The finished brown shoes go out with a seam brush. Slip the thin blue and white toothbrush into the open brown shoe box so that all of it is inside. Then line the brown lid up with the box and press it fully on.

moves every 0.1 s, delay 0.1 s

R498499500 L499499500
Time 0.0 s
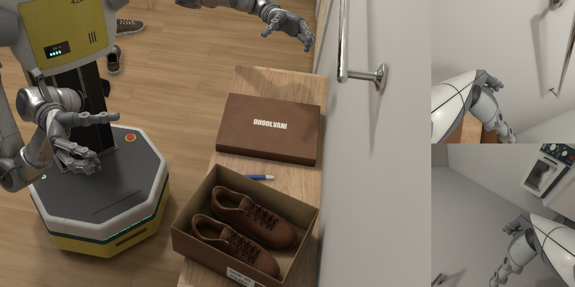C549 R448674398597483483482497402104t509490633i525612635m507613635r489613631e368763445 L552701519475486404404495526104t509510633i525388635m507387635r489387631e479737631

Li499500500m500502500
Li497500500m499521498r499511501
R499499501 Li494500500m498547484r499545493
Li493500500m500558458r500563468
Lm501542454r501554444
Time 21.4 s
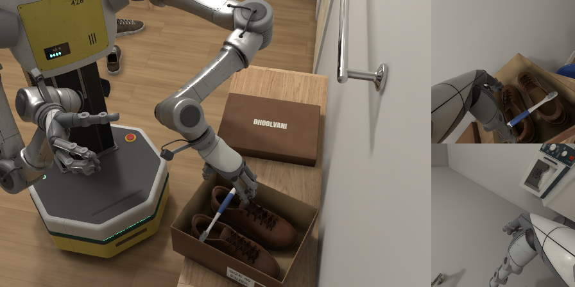C549 R447674398597483483482497402104t509490633i525612635m507613635r489613631e368763445 L510741416508599508413503549104t509510633i525389635m507388635r488387632e526681504

L509498502501511499500
L513497502500515498500
L517496502499520495500
L520491500496526492500e515501528
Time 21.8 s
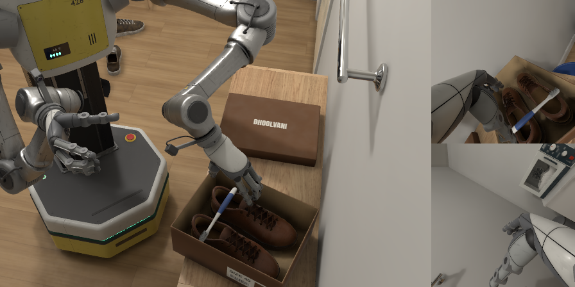C549 R447674398597483483482497402104t509490633i525612635m507613635r489613631e368763445 L514740416511599508421504561104t509510633i525388635m507388635r489387632e529680508

Re501501499 L523485497493530490500e516504535
L522479497491533486500e516504539
L520474500490535481500e515501542
L516470505490538475500e514501546
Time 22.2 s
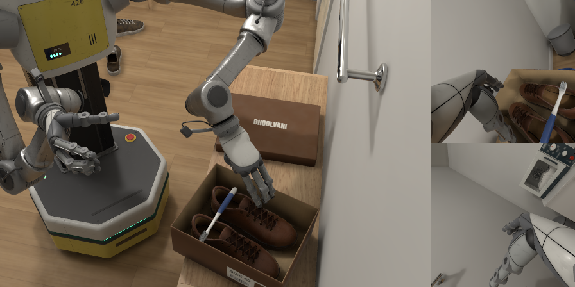C549 R448674398597483483482497402104t509490633i525612635m507613635r489613631e368763445 L524735415526596492455519587104t509510633i525388635m507388635r489387632e535680522

L512467511490540470500
L509464518491540466500
L504464526493539463500
L496472534496539461500
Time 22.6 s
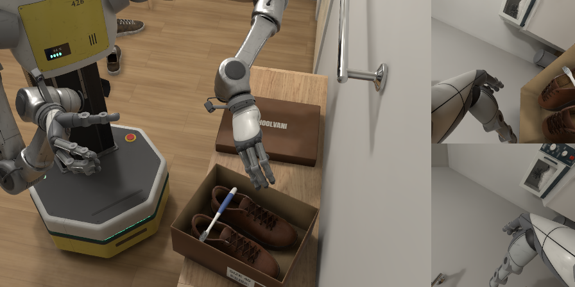C549 R448674398597483483482497402104t509490633i525612635m507613635r489613631e368763444 L531720417550576458521536591104t509510633i525388635m507388635r489387632e541678544

L490483543500540459500e499482554
L487494551504540457500e495479553
L486507558508539458500
L487519564512538459500
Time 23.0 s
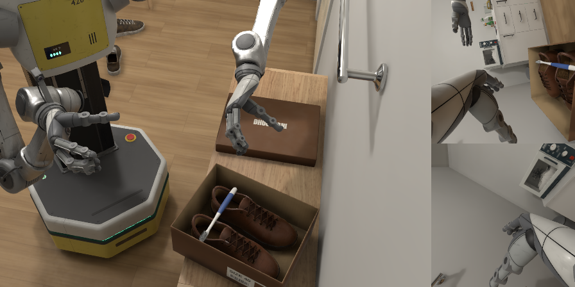C549 R448674398597483483482497402104t509490633i525612635m507613635r489613631e368763445 L528711434553542426581503559104t509510633i525388635m507388635r489387632e540671567

L490526568515536461500e487480545
L495531571518534465500
L501534574520531468500
L505532573521528473500
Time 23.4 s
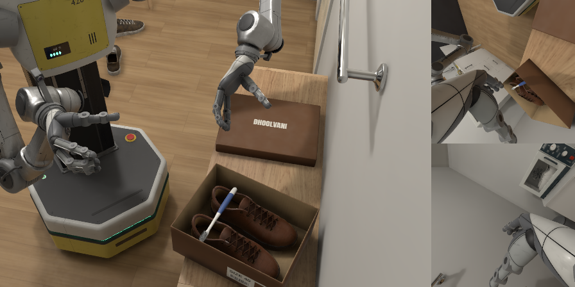C549 R448674398597483483482497402104t509490633i525612635m507613635r489613631e368763445 L523721461530534411584446507104t509510633i525388635m507388635r489387632e534662588

L508528570521524477500
L509523564520520481500
L509518556519516485500
L508513546516512489500
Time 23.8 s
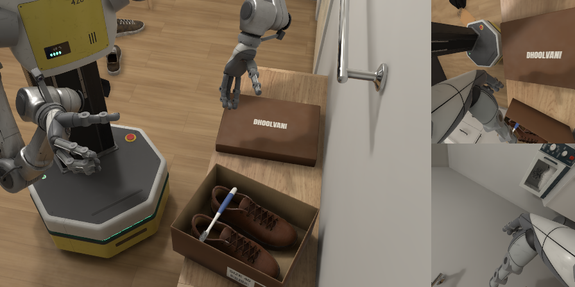C549 R448674398597483483482497402104t509490633i525612635m507613635r489613631e368763445 L525734491512551415555425463104t509510633i525388635m507388635r489387632e526655601

L506509534512509492500
L504505521508505495500
L501501509505502498500
hold
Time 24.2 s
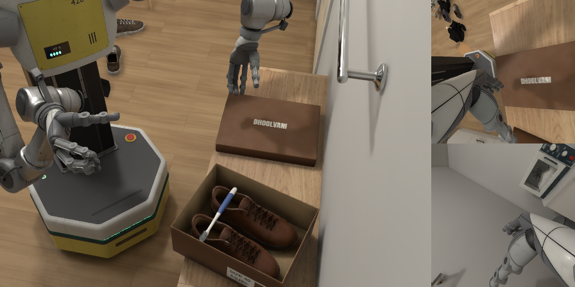C549 R448674398597483483482497402104t509490633i525612635m507613635r489613631e368763445 L528739507507564423539427443104t509510633i525388635m507388635r489387632e523652606

L499499500
hold
hold
L502498503501502498500
L505496506503505496500
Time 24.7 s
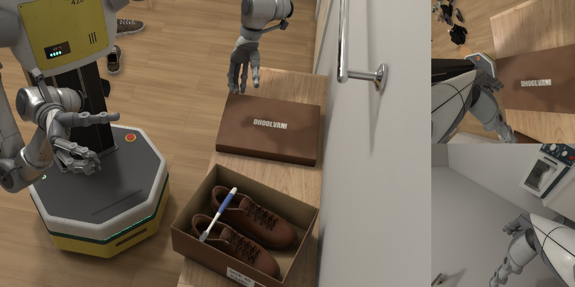C549 R448674398597483483482497402104t509490633i525612635m507613635r489613631e368763445 L528739507507565425538428442104t509510633i525388635m507388635r489387632e523652605

L510493511505508494500
L513492514507510492500
L515492516509511491500
L516492517510512491500
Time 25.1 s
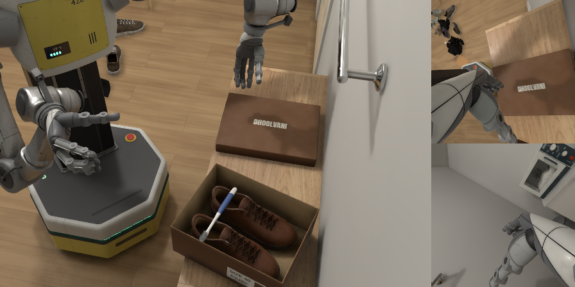C549 R448674398597483483482497402104t509490633i525612635m507613635r489613631e368763445 L532737512505570428525430433104t509510633i525388635m507388635r489387632e522651606

L516492516510512491500
L515494515509512490500
L514497513509513490500
L512499512510513490500
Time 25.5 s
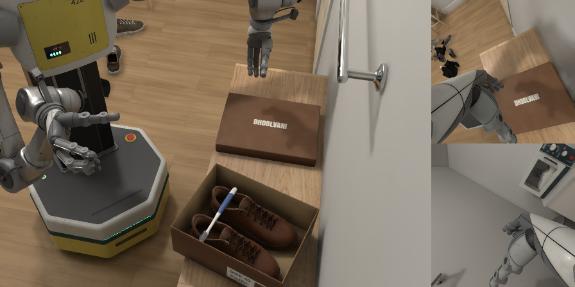C549 R448674398597483483482497402104t509490633i525612635m507613635r489613631e368763445 L539735519502578438503438422104t509510633i525388635m507388635r489387632e521650607

L512503511510512491500
L512506510508511491500
L513517509505507494500
L514530509503503497500
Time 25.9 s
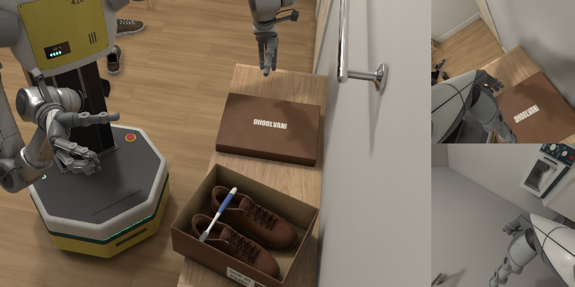C549 R448674398597483483482497402104t509490633i525612635m507613635r489613631e368763445 L545736524503586448481450416104t509510633i525388635m507388635r489387632e522650606

L513538506
L509541502
L506535500
L503527500
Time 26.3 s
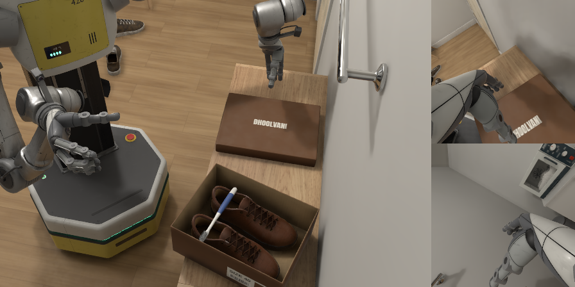C549 R448674398597483483482497402104t509490633i525612635m507613635r489613631e368763445 L551752527503587450477452415104t509510633i525388635m507388635r489387632e526655602

L501515500
L499505500
hold
hold
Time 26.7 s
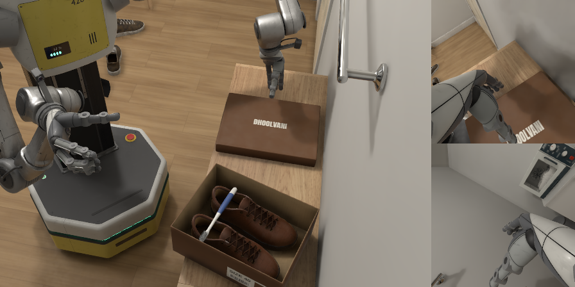C549 R448674398597483483482497402104t509490633i525612635m507613635r489613631e368763445 L552760527503587450477452415104t509510633i525388635m507388635r489387632e528658599

hold
hold
R500499501
R508498505500497500500
R525497514501491500500e509493491
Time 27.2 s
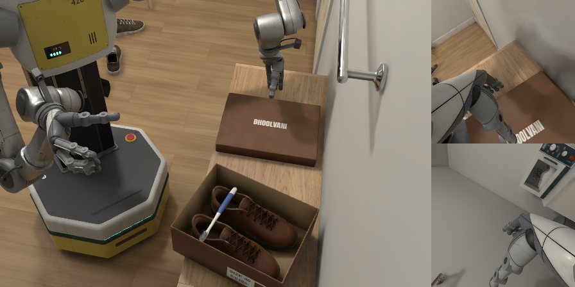C549 R448674398597483483482497402104t509490633i525612635m507613635r489613631e368763445 L552760527503587450477452415104t509510633i525388635m507388635r489387632e528658599

R547496527503483501500e514487483
R568497542504476504500e521479478
R581500558505470507500e527472475
R588507575506466510500e531465472
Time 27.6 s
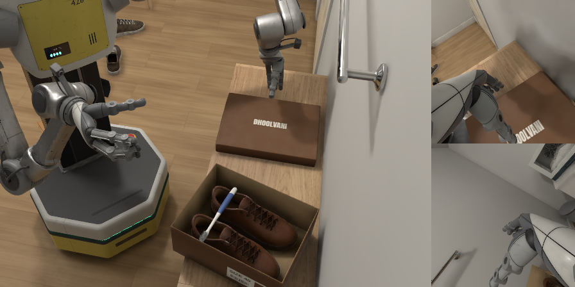C549 R467673410599485505505501400104t509490633i525612635m507613635r489613631e374758439 L552760527503587450477452415104t509510633i525388635m507388635r489387632e528658599

R588517588507464515500e534457469
R580529595507465520500e536450470
R567542594507469525500e535444471
R552553583506474529500e533440474
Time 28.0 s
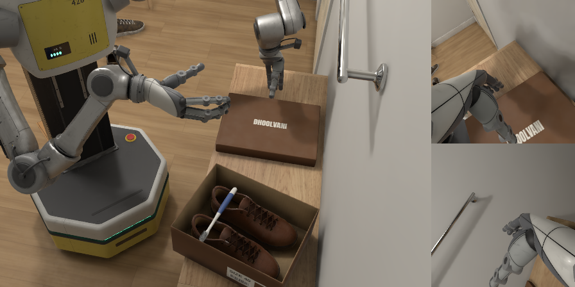C549 R504681448586501551551516415104t509490633i525612635m507613635r489613631e389741429 L552760527503587450477452415104t509510633i525388635m507388635r489387632e528658599

R537560567505480531500e532436478
R524562547503487531500e528438483
R514558528502493530500e525442489
R508549514501498526500e522447494
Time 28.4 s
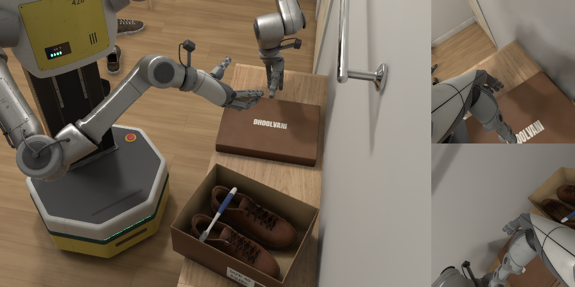C549 R521707479561526575560547435104t509490633i525612635m507613635r489613631e402717420 L552760527503587450477452415104t509510633i525388635m507388635r489387632e528658599

R503539503500501521500e517453496
R500528496499502516500e512464498
R499517495499502511500e510476501
R499507498499501506500e506488502
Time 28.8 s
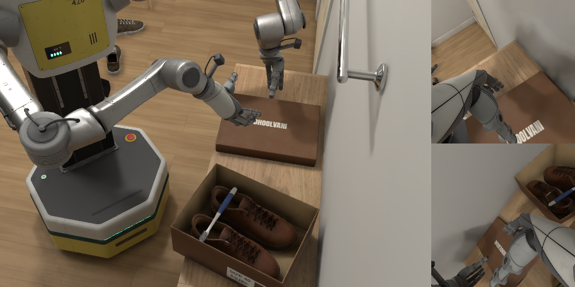C549 R524725481550542576543564437104t509490633i525612635m506613635r489613631e409699418 L552760527503587450477452415104t509510633i525388635m507388635r489387632e528658599

Re504494502
hold
R498499500
hold
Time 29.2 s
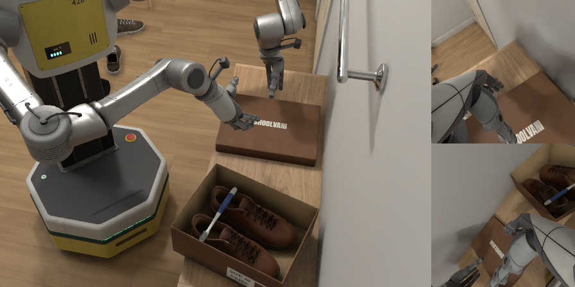C549 R524727481548545575539566436104t509490633i525612635m506613635r489613631e410696418 L552760527503587450477452415104t509510633i525388635m507388635r489387632e528658599

hold
hold
R498498501
hold
R498498500
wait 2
R501510500
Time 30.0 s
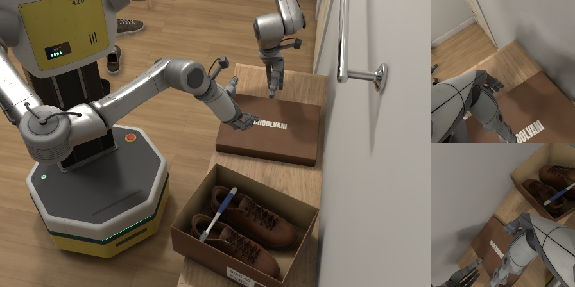C549 R523727481548545575539566436104t509490633i525612635m506613635r489613631e410696418 L552760527503587450477452415104t509510633i525388635m507388635r489387632e528658599

R503522500
R504533500
R505540499
R506542500e503525512
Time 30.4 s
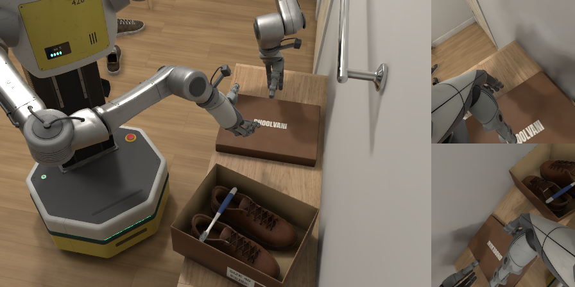C549 R525736481548545575539566436104t509490633i525612635m506613635r489613631e410702420 L552760527503587450477452415104t509510633i525388635m507388635r489387632e528658599

R505540500e504521512
R504533500e504517511
R502524499
R501511500
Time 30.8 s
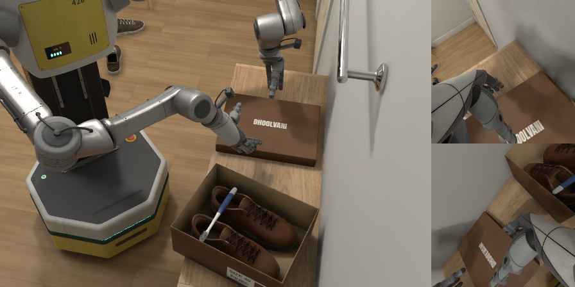C549 R528754480548545575539566436104t509490633i525612635m506613635r489613631e411712425 L552760527503587450477452415104t509510633i525388635m507388635r489387632e528658599

R499504500499501500500
hold
hold
R500508501 L500509499
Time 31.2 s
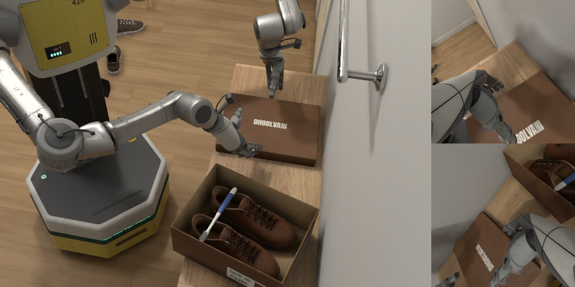C549 R528756480548546575538566435104t509490633i525612635m506613635r489613631e411713426 L552760527503587450477452415104t509510633i525388635m507388635r489387632e528658599

R500518502 L500519498
R500523502 L500523498
R500522503 L499522498
R499515506e503508508 L498514496
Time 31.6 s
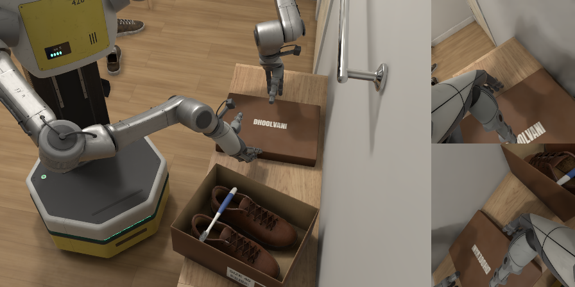C549 R529763481548546575538566435104t509490633i525612635m506613635r489613631e411717428 L553766526503587450477452415104t509510633i525388635m507388635r489387632e530662597

R499507508 L496506492
R501501510 L496501490
R501499510 L497499490
R500499508 L498499493
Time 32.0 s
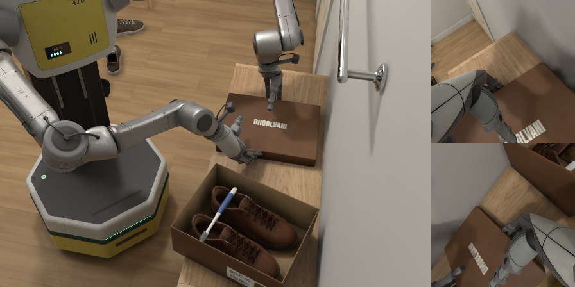C549 R529767484548546575538566435104t509490633i525613635m506613635r489613631e412720430 L552771523503587450477452415104t509510633i525387635m507387635r489387632e533665593

Lr500501500
Ri500497501m500497501 Li499504501m499504501
Ri500496501m500496501 Li499505502m499505501
R500498504i500495502m500495502 L498498497m499506501r500503500
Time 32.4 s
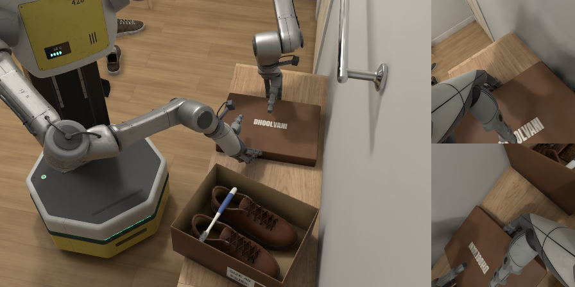C549 R529767484549547574538565434104t509490633i525615634m507616634r489613631e412720431 L552771522504587451477453414104t509510633i525384634m507384635r489385631e533666592

R500491505 L498491497i500506502m500507501
R500483505i500494502m500494502 L498482496i500507502
R499472504502499499500 L497472495i500507502m500508501r500503501
R498463503i499493502m500492501e504479491 L497464493i499508503m499508502r500504501
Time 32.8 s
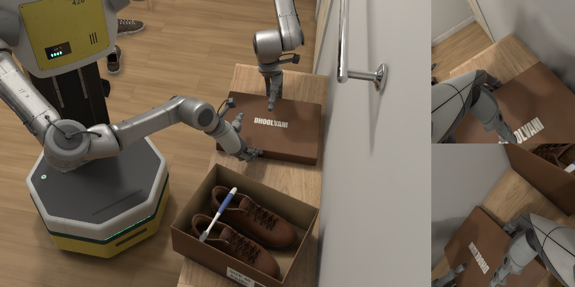C549 R530764484549547573537565434104t509490633i525615634m507616635r489613631e412719430 L552768522504587452477454414104t509510633i525385634m507384634r489386631e532664593

R497457498502499499500e504473488 L496457488498501500500m499509502
R495454491i500493502m500492501 L495454481498502501500i499509503
R492455482502500500500i500493502 L493456470499503501500m499510502e503491490
R489460474502501500500m500492502 L491460461498503500500i499509503e508497479
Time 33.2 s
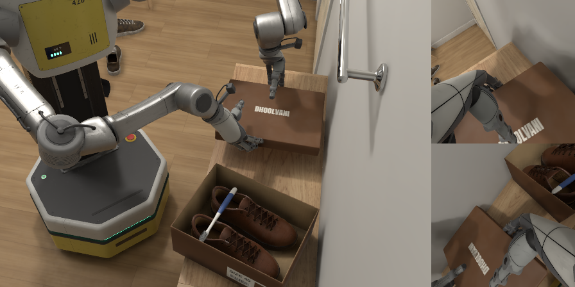C549 R528745480551547572536565433104t509490633i524614634m506614635r489613631e411706422 L551749517503587451476453415104t509510633i525386634m506385635r488386631e530658594

R487467467502502499500 L490467453498504500500m499510502r501503501
R486474463502502499500i500492502 L489475449498504501500i499509503
R486482460502502499500e479488481 L488483445498505501500m500510501
R485489459502502499500i501492502m501492501e477491482 L487489444498505500500r500503501
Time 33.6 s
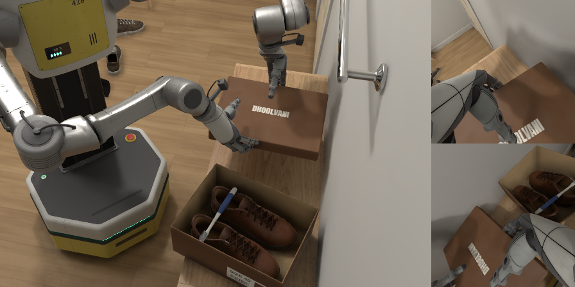C549 R523734465555547569532565431104t509490633i524613634m506614635r489613631e404700415 L548738502501588452472454416104t509510633i525387635m506386636r489387631e534659585

R484494458502502499500e476496484 L487494443498505500500
R484497458502502499500i501491503m501491502e476500486 L487497443498505501500i500509503m499510501r500502501
R485498458502502499500i500490503e479499488 L487498443498505501500
R486498458502502499500i500488503e479498489 L486498443497504500500m499510501
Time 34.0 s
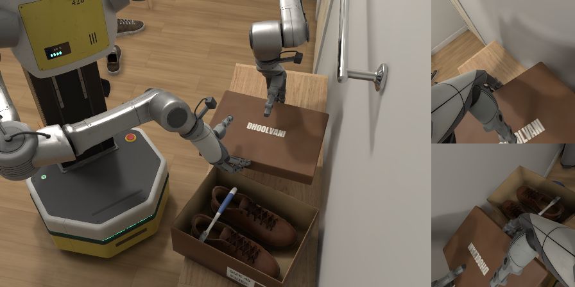C549 R517732444559547566527565429104t509490633i525613634m506613635r489613631e393697407 L544735479497588452466454418104t509510633i525387635m507386635r489387632e540663564

R486498459502502499500i500487503e479497490 L486498443497504500500m499510501
R485498459502502498500i500487503e481498491 L486499442497505500500
R486499459502502498500i500487503e483500493 L486498442497505500500m499511501
R486499459502502499500e484498494 L485498442497505501500i499509503
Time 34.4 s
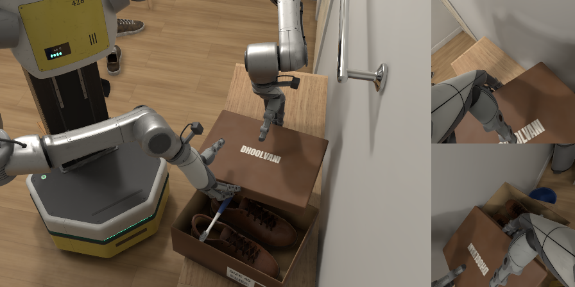C549 R510732423563547562523565427104t509490633i525611635m506612636r489613631e383695402 L540735457494588452461454420104t509510633i525387635m507387635r489387632e540667543

R487498459502502499500e487497495 L485498443497505501500r499501500
R487498460502502498500e488499496 L485498443497505500500
R488498464502502498500m501494501e491499497 L486498447497504500500
R490498469502502498500i499488503 L487498453497504501500
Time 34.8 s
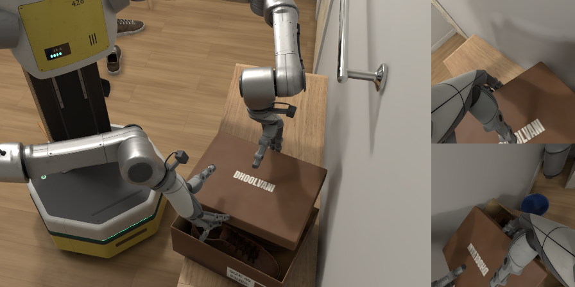C549 R504732403567547558518565426104t509490633i525610635m507611636r489613631e375694399 L536735434491588453456454423104t509510633i525387635m506386635r488387631e535669522

R494498478 L489498463497503501500i499510503
R496499486501500499500m500495500 L491497472497502500500m500512501
R499499497 L493498484
R502498504m500496500 Li499510503m500513501
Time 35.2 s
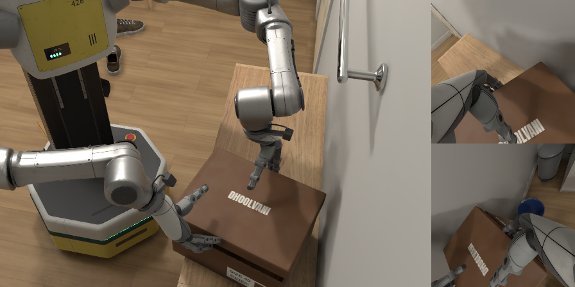C549 R500732389569547554515565425104t509490633i525610636m507611636r489613631e372692398 L534735419489588453453454425104t509510633i525387635m506386635r488387631e529671508

L496498496498501501500r500502500
Rm501497501 L496498497
Ri500488502
R503500508i500489502m501497501 L495499497r501501501
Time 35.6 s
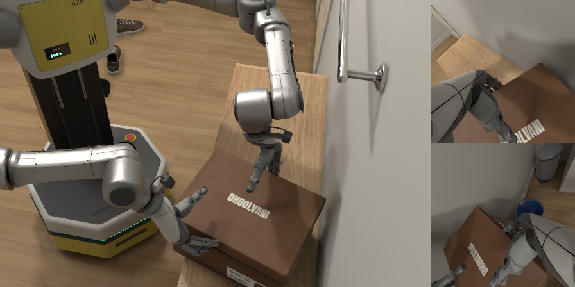C549 R500732388570547554514565425104t509490633i524610635m506611635r489613631e372692398 L533735418489588453452454425104t509510633i525388635m507387635r488388631e528671507

R503502511501497498500m501497501 L494502500496500501500i500510503
R503504513500496497500i500488503 L494505503495499501500r501500501
R502506515499496497500i500487503m500497501 L494507505495499500500m499512501
R502506514499497497500 L493507504495500500500
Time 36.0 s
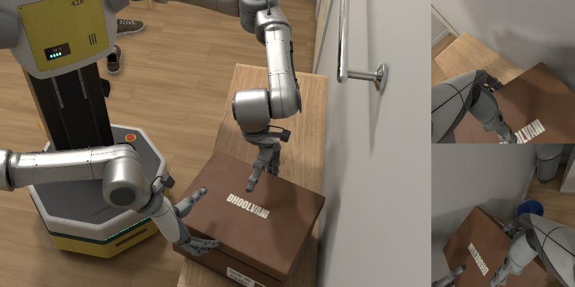C549 R500733389570548554515564424104t509490633i525611635m507612635r489613631e371693398 L533737419490587451452453426104t509510633i525388635m507387635r489387632e529672509

R502505512499497498500 L494506501r500501500
R503505510 L495505499497500501500
R503506509501497498500 L495505498497500501500i499509502r499500499
R503505509501497498500 L495505497
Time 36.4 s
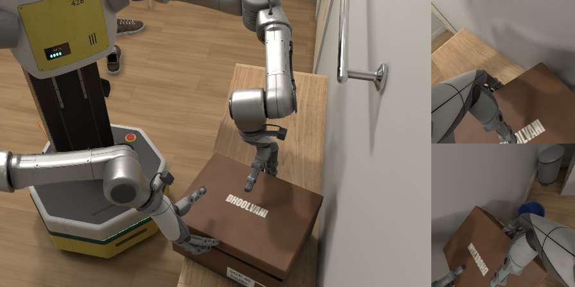C549 R499735391569549553516560422104t509490633i525611635m506612635r489613631e370695398 L532740421491585448452451427104t509510633i525388635m507387635r489387632e531673512

R503502507m501498501 L496502495
R504500505 L496499493i499508502
R505499504 L496498491m499510501
R505499503 L496498491
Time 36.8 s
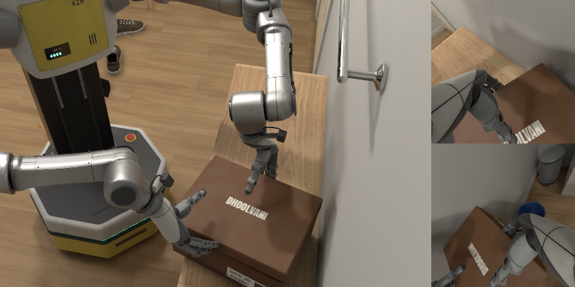C549 R499737391570549552517560422104t509490633i525611635m507613635r489613631e370697398 L533742421492585448452450427104t509510633i525390635m506389635r488387631e531674512

R505499503 L496498491i499507502
R505499504 L496497492
R504501505 L496498493i500506502m500509502
R504503506503498499500 L496500494499501501500
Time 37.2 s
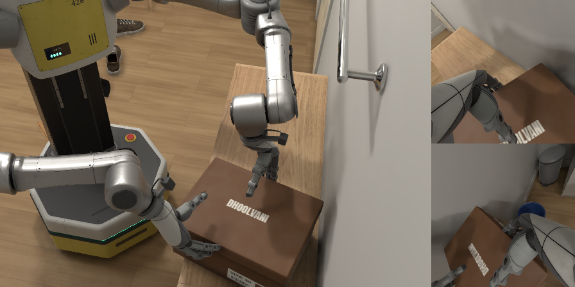C549 R500737389569549553517560422104t509490633i524611635m507613636r489613631e371696398 L533742419492585448452451427104t509510633i524389635m506388635r488387631e530674510

R503504506504498499500 L496501495500501501500
R503504506 L496500495500500501500i500508502
R503504507504497499500m500498500 L495500496500500502500m500511501
R503504507 L495501496500501502500
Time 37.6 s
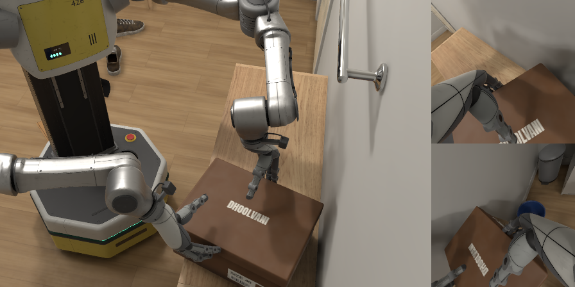C549 R500739388570548553516562423104t509490633i524611635m507612636r489613631e372697398 L533743418491586450453452426104t509510633i524387635m506386636r488387631e529675509

R503504507504498499500 L496502496500501501500m500512501
R503504507504498499500i501487503 L496501497500500501500
R503502508 L495500497
hold
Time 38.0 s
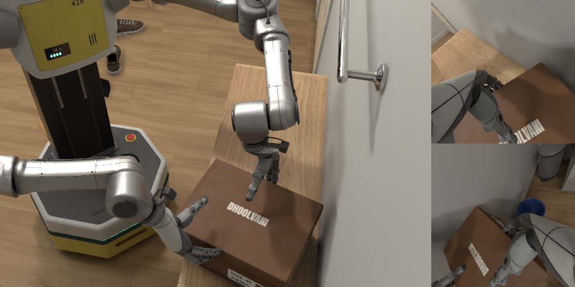C549 R500741388569547555516565425104t509490633i525611635m507613635r489613631e373698399 L533745418490587452453454425104t509510633i525387635m507387635r488386631e528676507

Li499509503
Lm499512501
R503500508
R503502509 L495501497
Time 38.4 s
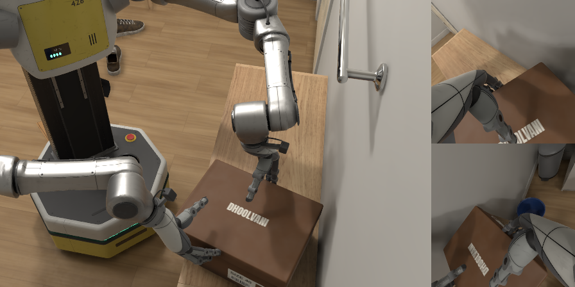C549 R500741388569547555516565425104t509490633i525611635m507613635r489613631e372698399 L533745418491587452453454425104t509510633i525387635m507387635r488386631e528676507

R503505510i500487503m499497501 L494505496
R503507511e505505503 L494507496499501501500m499513501
R503508511e506506503 L495506497
R504506510502497498500e506505503 L495505497i499510503
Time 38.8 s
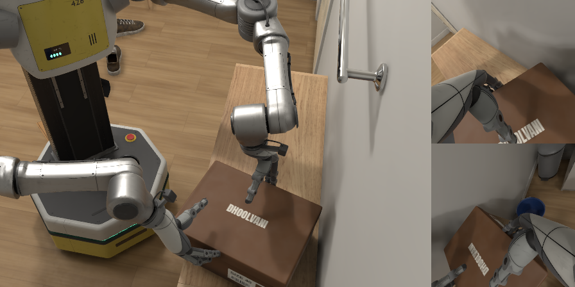C549 R500744389569547555515564425104t509490633i525612635m507614635r489613631e372700399 L533748418491588453453454425104t509510633i525387635m507386635r488386631e528677507

R504506510m500495501 L495505497
R504505510 L495505497
R504507510m499495501 L495506497
Ri499486503 L495506496
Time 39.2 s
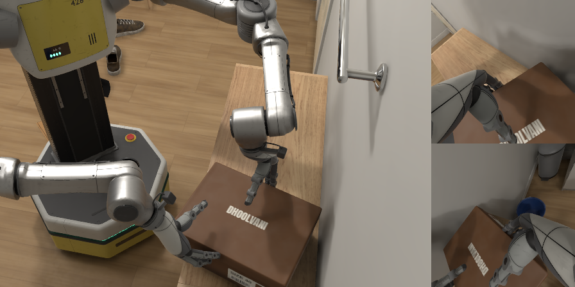C549 R500746389570547554516564425104t509490633i526612635m507613635r489613631e372700399 L533749419491588453452455425104t509510633i525388635m507388635r488387631e528678506

R504505510i498486503
Lm498511502
hold
R504503510i497488503 L496502497
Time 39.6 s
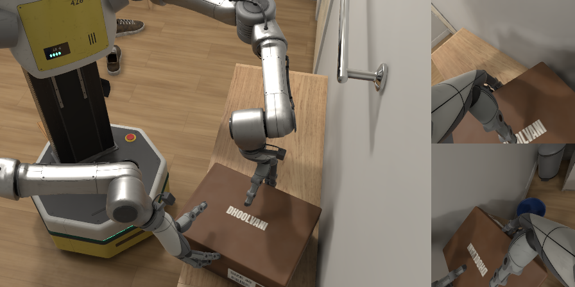C549 R500746388570547554516563424104t509490633i526610635m507612635r489613631e372701399 L533750419491588453452455424104t509510633i525388635m507389635r488387631e528678506

R501502505 L499501502i499508502m498510502
R498501499 L502499508
R496497495i497489502m499498501 L503495511i499505501
R495489494m500501500 L503489511i499500500m500503501
